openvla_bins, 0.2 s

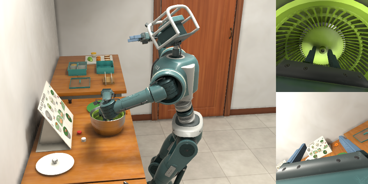R -51 -357 2189, -98 16 -13, -14 0 99, 110. L -185 202 2015, 0 92 38, 62 -30 72, 39. Base. Camera 1007, 0 -92 -39

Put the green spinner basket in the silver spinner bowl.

128 128 128 128 128 128 255 128 104 117 128 128 128 91 128 128 128
